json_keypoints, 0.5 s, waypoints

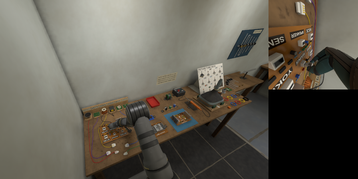R 575 87 807, 73 7 -68, -5 100 5, 4, tips 13 29 104, 14 51 105, 6 38 52. Base. Camera 20 125 1543, 74 -31 -59, -39 -92 0
{"arm": {"points": [486.6, 78.8, 888.2, 575.2, 75.0, 806.5, 574.1, 98.5, 807.6], "thumb": [12.9, 28.5, 104.3], "index": [13.7, 51.1, 105.1], "middle": [5.6, 38.1, 52.2]}, "base": [0.0, 0.0, 0.000]}

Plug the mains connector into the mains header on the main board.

{"arm": {"points": [524.8, 79.0, 914.9, 576.5, 77.1, 806.2, 576.0, 97.1, 807.5], "thumb": [14.8, 38.5, 101.3], "index": [15.0, 41.0, 101.9], "middle": [5.6, 37.6, 52.6]}, "base": [0.1, 0.0, 0.000]}
